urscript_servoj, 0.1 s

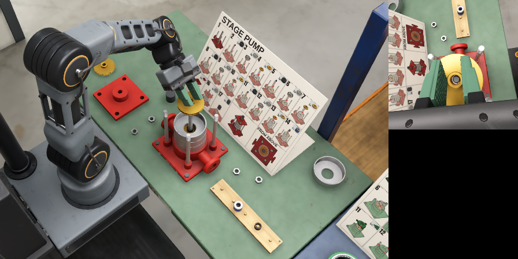R joints -14 -1 128 -46 73 -53, 373 -54 270, 1 -71 -70, -100 0 -1, 21. Torso joints 498. Base. Camera -99 -590 1254, 36 39 -85, 76 -65 2
servoj([-0.2499, -0.0176, 2.2332, -0.8061, 1.2803, -0.9275])
rq_move(197)
set_torso([0.498])
set_base([0.000, 0.000, 0.0000])

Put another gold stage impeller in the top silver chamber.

servoj([-0.2499, 0.0048, 2.2463, -0.8144, 1.2559, -0.9009])
rq_move(209)
